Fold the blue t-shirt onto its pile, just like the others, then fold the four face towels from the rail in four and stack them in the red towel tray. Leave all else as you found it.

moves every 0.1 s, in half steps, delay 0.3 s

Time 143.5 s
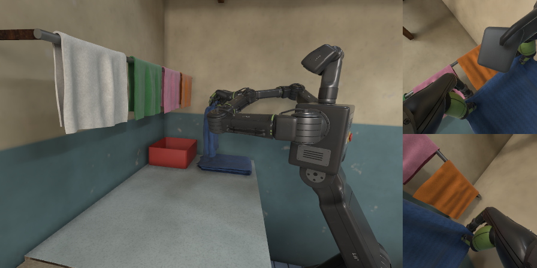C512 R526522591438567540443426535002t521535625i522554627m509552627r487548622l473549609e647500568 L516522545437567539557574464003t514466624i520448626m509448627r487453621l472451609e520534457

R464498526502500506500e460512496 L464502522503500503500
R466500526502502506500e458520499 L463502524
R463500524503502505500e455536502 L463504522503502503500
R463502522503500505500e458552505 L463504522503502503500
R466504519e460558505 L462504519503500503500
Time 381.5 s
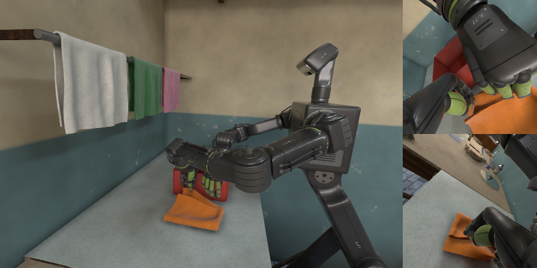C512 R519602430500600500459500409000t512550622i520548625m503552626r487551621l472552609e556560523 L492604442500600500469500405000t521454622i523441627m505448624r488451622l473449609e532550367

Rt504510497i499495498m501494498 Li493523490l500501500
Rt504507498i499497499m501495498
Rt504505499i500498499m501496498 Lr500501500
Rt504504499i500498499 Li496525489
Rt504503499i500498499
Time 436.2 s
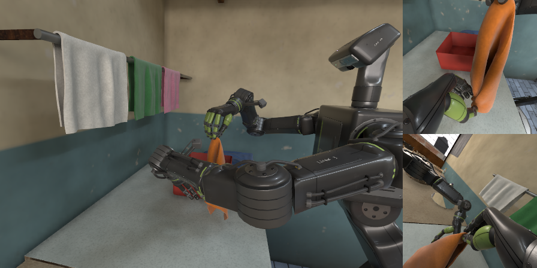C512 R513542421469590471434457438000t518537625i522553626m503547625r487547621l472549609e575547509 L505590406563578498514486402022t515473624i521436625m504436625r487436621l472433610e527545329

Lt500496500i500505500m500504500r500504500l500506500
Lt500496500i500505500m500504500r500504500l500506500
Lt500496500i500505500m500504500r500505500l500506499
Lt500496500i500505500m500504500r500505500l500506499
Lt500496500i500505500m500504500r500505500l500506500
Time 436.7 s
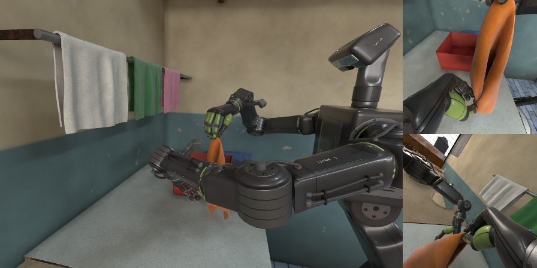C512 R513542421469590471434457438000t518537625i522553626m503547625r487547621l472549609e575547509 L505590406563578498514486402011t515468624i521443625m504442625r487442621l472443610e527545329

Lt500496500i500506499m500505500r500505500
Lt500496500i500506499m500505500r500505500
Lt500496500m500505500r500505500
Lt500495500m500504500r500503500
Lt500495500
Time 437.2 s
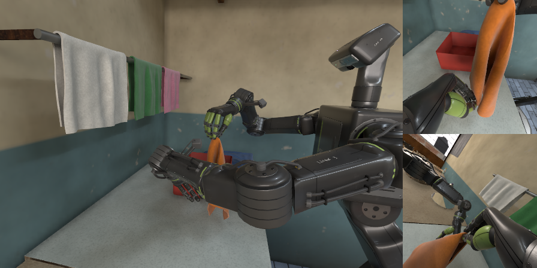C512 R513542421469590471434457438000t518537625i522553626m503547625r487547621l472549609e575547509 L505590406563578498514486402000t515463624i521451625m504449625r487450622l472451610e527545329

Lt500494500
Lt500493499
Lt500492499
Lt501489496i499506498m500503498
Lt503476489i498513494m500507496
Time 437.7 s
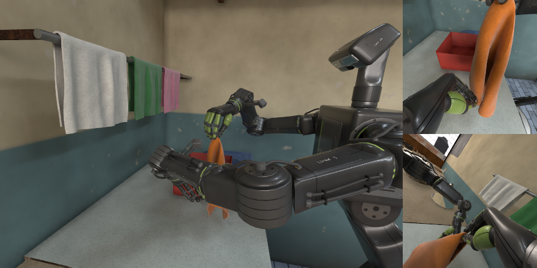C512 R513542421469590471434457438000t518537625i522553626m503547625r487547621l472549609e575547509 L505590406563578498514486402000t515460626i522450626m504452626r487453622l472451609e527545329

Lt505465480i497520490m501511494
Lt505464480i497521490m501511494
hold
Lt506469482
Li497522489
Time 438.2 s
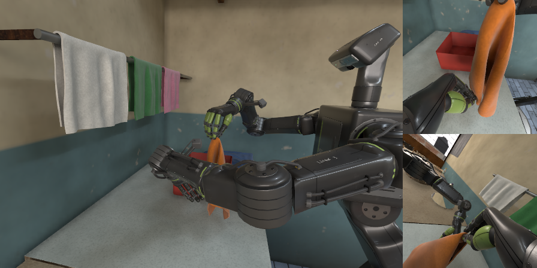C512 R513542421469590471434457438000t518537625i522553626m503547625r487547621l472549609e575547509 L505590406563578498514486402000t514453623i522449626m503454625r487453622l472451609e527545329

hold
hold
hold
hold
hold
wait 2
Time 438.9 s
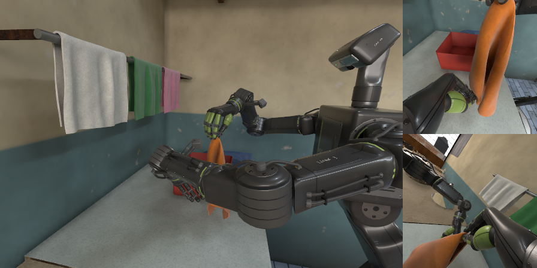C512 R513542421469590471434457438000t518537625i522553626m503547625r487547621l472549609e575547509 L505590406563578498514486402000t515453623i522449626m505453625r487453622l472451609e527545329

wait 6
L496498499502498499500t505469482i497521490
L488498495503494497500t503480489i498512495m499503497r499494501l499495501
L481498493505490495500t501506500i500494500m499486501r499486501l498483501
L477498492507488494500t500525502i500479500m499477501r500477501l500475500
L477496492507486494500t501526502i500479499m500478501r500479500l501479499
L479498491507484494500t500523501i499483499m500487499r501487499
L486498493509482494500m500492499r501493499l501495499
L493498496510482491500t500505500
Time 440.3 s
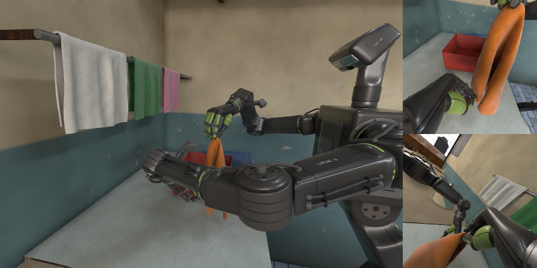C512 R513542421469590471434457438000t518537625i522553626m503547625r487547621l472549609e575547509 L500590405566575506521490403015t515466624i522436626m504436626r487435623l471430610e527547329

L497500497510482491500
L501502498511482493500
L504502499511482495500
L504500499509484494500
L504500501507488494500
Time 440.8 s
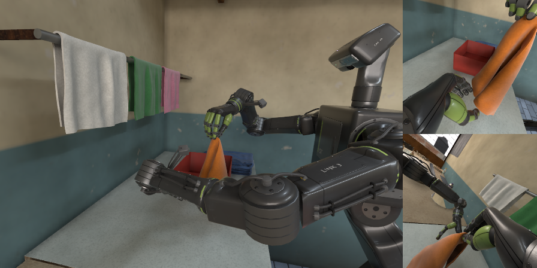C512 R513542421469590471434457438000t518537625i522553626m503547625r487547621l472549609e575547509 L496590404568569523536496407042t515482624i521425625m504425625r488425622l472422609e530551323

L505500503505492497500e502502493
L502500501
hold
hold
hold
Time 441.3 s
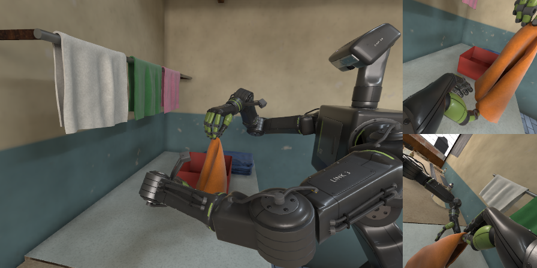C512 R513542421469590471434457438000t518537625i522553626m503547625r487547621l472549609e575547509 L497591405568564536547500412042t515482624i521425625m504425625r488424622l472422609e532553319

hold
hold
hold
hold
hold
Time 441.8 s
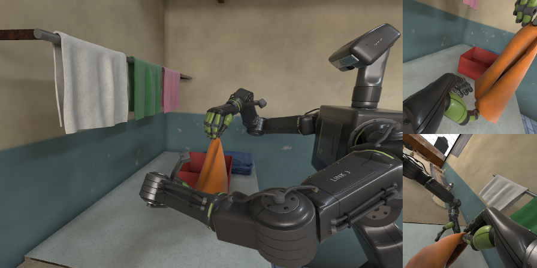C512 R513542421469590471434457438000t518537625i522553626m503547625r487547621l472549609e575547509 L497591405568564536547500412042t515482624i521425625m504425625r488424622l472422609e532553319

hold
hold
hold
hold
hold
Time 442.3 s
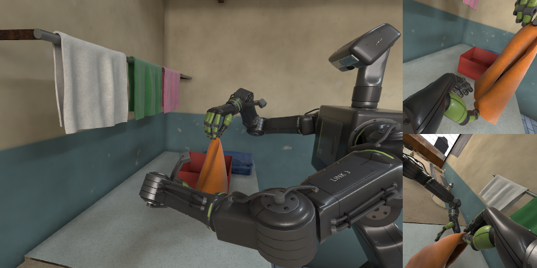C512 R513542421469590471434457438000t518537625i522553626m503547625r487547621l472549609e575547509 L497591405568564536547500412042t515482624i521425625m504425625r488424622l472422609e532553319

hold
hold
hold
hold
hold
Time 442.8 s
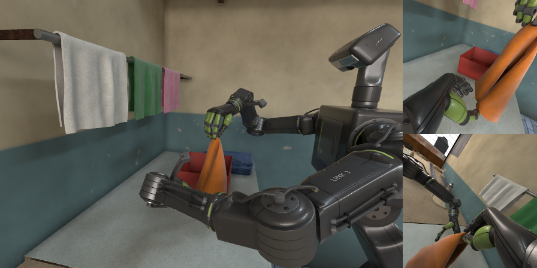C512 R513542421469590471434457438000t518537625i522553626m503547625r487547621l472549609e575547509 L497591405568564536547500412042t515482624i521425625m504425625r488424622l472422609e532553319

hold
hold
hold
hold
hold
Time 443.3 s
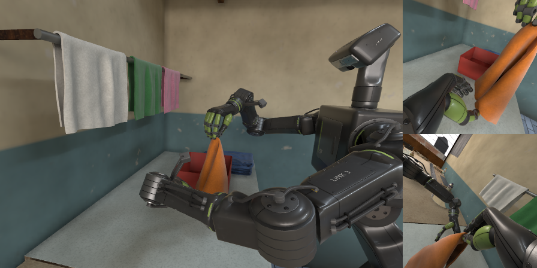C512 R513542421469590471434457438000t518537625i522553626m503547625r487547621l472549609e575547509 L497591405568564536547500412042t515482624i521425625m504425625r488424622l472422609e532553319

hold
hold
hold
hold
hold
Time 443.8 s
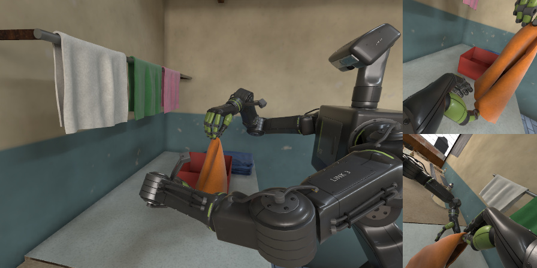C512 R513542421469590471434457438000t518537625i522553626m503547625r487547621l472549609e575547509 L497591405568564536547500412042t515482624i521425625m504425625r488424622l472422609e532553319

hold
hold
hold
hold
hold
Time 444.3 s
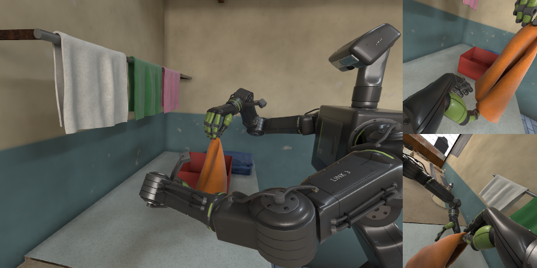C512 R513542421469590471434457438000t518537625i522553626m503547625r487547621l472549609e575547509 L497591405568564536547500412042t515482624i521425625m504425625r488424622l472422609e532553319

hold
hold
hold
hold
hold
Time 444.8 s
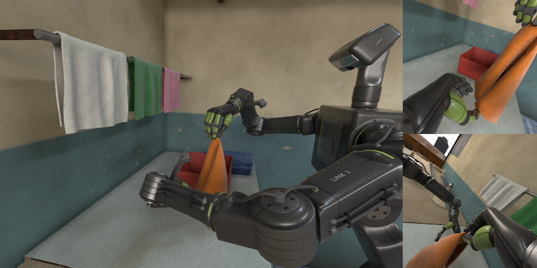C512 R513542421469590471434457438000t518537625i522553626m503547625r487547621l472549609e575547509 L497591405568564536547500412042t515482624i521425625m504425625r488424622l472422609e532553319

hold
L505498503
L507498504
L510500508500498500500
L512500507
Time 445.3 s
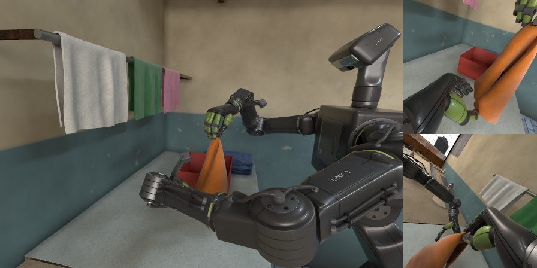C512 R513542421469590471434457438000t518537625i522553626m503547625r487547621l472549609e575547509 L497591405568564536547500412042t515482624i521425625m504425625r488424622l472422609e532553319

L514500505
L513498503
L514498498
L515498496
L515498496
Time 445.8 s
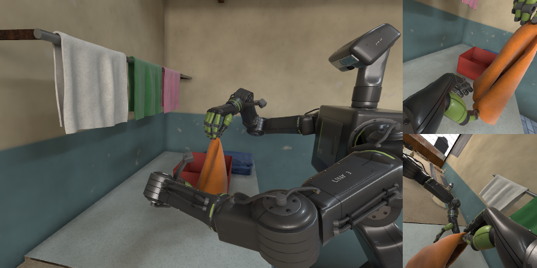C512 R513542421469590471434457438000t518537625i522553626m503547625r487547621l472549609e575547509 L499591406568564537547500412042t515482624i521425625m504425625r488424622l472422609e533553318

L518498497
L518498497
L515498496
L512498497
L510498499
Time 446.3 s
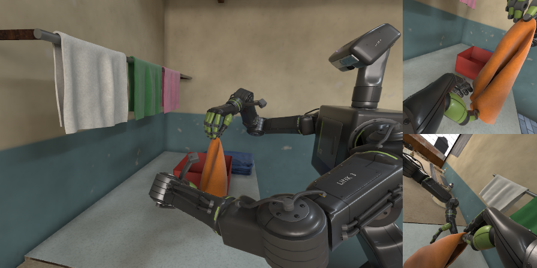C512 R513542421469590471434457438000t518537625i522553626m503547625r487547621l472549609e575547509 L503591406568564536547500412042t515482624i521425625m504425625r488424622l472422609e535554314

hold
hold
hold
hold
hold
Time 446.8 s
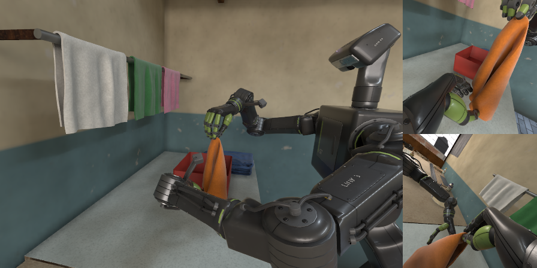C512 R513542421469590471434457438000t518537625i522553626m503547625r487547621l472549609e575547509 L505591405568564537547500412042t515482624i521425625m504425625r488424622l472422609e535554313

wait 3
L504498499t500494500i500504500m500504500r500505500l500505500
L506498498
L508498498t500494500i500504500m500505500r500505500l500505500
L508498498t500495500i500504500m500505500r500505500l500505500
L507498496t500496500i500504500r500505500l500505500
Lt500496500i500504500m500505500r500505500l501505500
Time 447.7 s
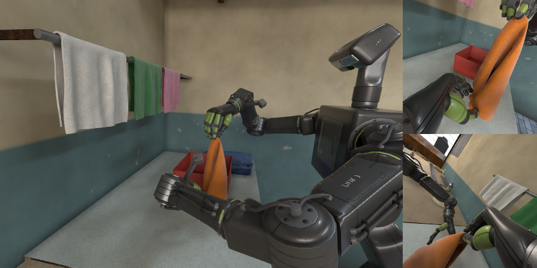C512 R513542421469590471434457438000t518537625i522553626m503547625r487547621l472549609e575547509 L505592405568564537547500412034t515477624i521428625m504429625r488429622l472427609e536554312

L506500498t500496500i500504500m500505500r500505500l501505500
L508500498t500495500i500504500m500505500r500505500l500505500
L508498498i500505500m500505500r500505500l500505500
L506498498t500495500i500505500m500505500r500505500l500505500
L506498498t500495500i500505500m500505500r500505500l500505500
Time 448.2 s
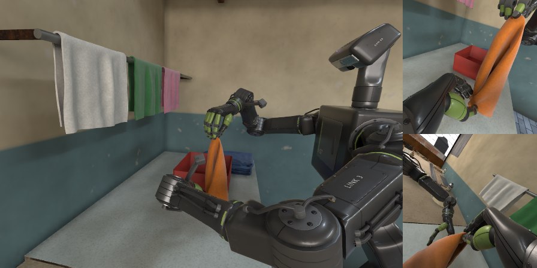C512 R513542421469590471434457438000t518537625i522553626m503547625r487547621l472549609e575547509 L507592404568564537547500412021t515471625i521434625m504436625r488436622l473435609e536554311

L506498498t500494500i500506500m500505500r500506500l500505500
L506498498t500492499i500507499m500506499r500506500l500505500
L504498499t500496499i500508499m500506499r500506500l500505500
Li500505499m500506499r500506500l500505500
Li500503499m500505500r500505500l500505500
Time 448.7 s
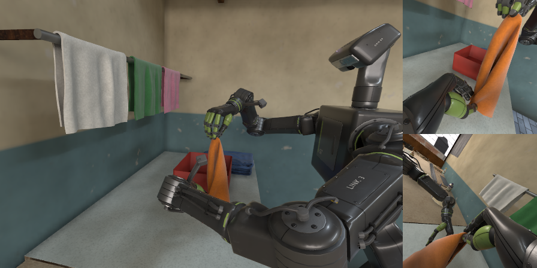C512 R513542421469590471434457438000t518537625i522553626m503547625r487547621l472549609e575547509 L508592403568564537547500412014t515469626i521438626m504442626r488445622l472443609e537554310

Lm500505500l500505500
Lm500505500
Lt501489497i499506498m500501499r500499499l501500500
Lt503475491i499513496m501504497r500500499
Lt505463483i499519492m501508495l500499500
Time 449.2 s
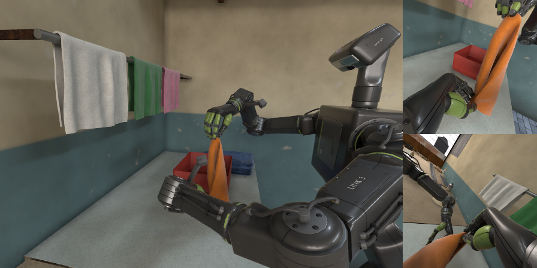C512 R513542421469590471434457438000t518537625i522553626m503547625r487547621l472549609e575547509 L508592403568564537547500412007t514468625i521441626m504450626r488452622l472450609e537554310

Lt506462481i499520491m501510494
hold
Lt505463481
hold
Ll500501500
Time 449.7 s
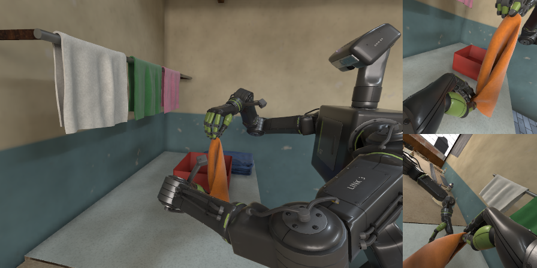C512 R513542421469590471434457438000t518537625i522553626m503547625r487547621l472549609e575547509 L508592403568564537547500412002t514464624i520444625m505449625r488452621l472450609e537554310

hold
hold
hold
hold
hold
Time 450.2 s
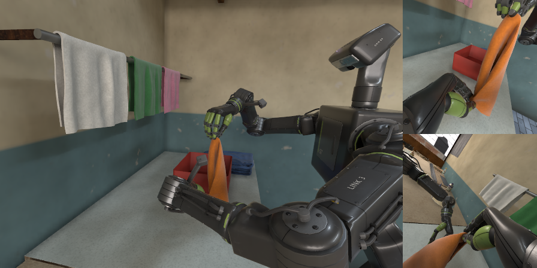C512 R513542421469590471434457438000t518537625i522553626m503547625r487547621l472549609e575547509 L508592403568564537547500412002t514463624i517443625m505449625r488452621l472451609e537554310

hold
hold
R502498501500504500500 L500494494499498504500
R503500503500508500500 L499490488498494507500
R505502503502514501500 L497484480498492509500
